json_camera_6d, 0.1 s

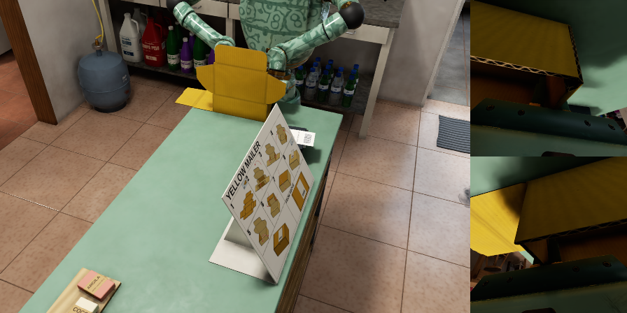R -72 -227 1693, -15 95 27, 94 22 -24, 3. L 134 -184 1637, -16 95 27, 94 23 -26, 14. Base. Camera 950, 1 -76 -65
{"right": {"position": [-0.072, -0.227, 1.693], "rotation": [0.292, -0.215, 0.932, 0.944, 0.221, -0.245], "gripper": 0.003}, "left": {"position": [0.134, -0.184, 1.637], "rotation": [0.310, -0.209, 0.927, 0.937, 0.233, -0.261], "gripper": 0.014}, "base": [0.000, 0.000, 0.000]}

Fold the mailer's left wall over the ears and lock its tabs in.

{"right": {"position": [-0.073, -0.226, 1.692], "rotation": [0.292, -0.215, 0.932, 0.944, 0.221, -0.245], "gripper": 0.000}, "left": {"position": [0.133, -0.183, 1.636], "rotation": [0.310, -0.208, 0.928, 0.937, 0.233, -0.261], "gripper": 0.013}, "base": [0.000, 0.000, 0.000]}
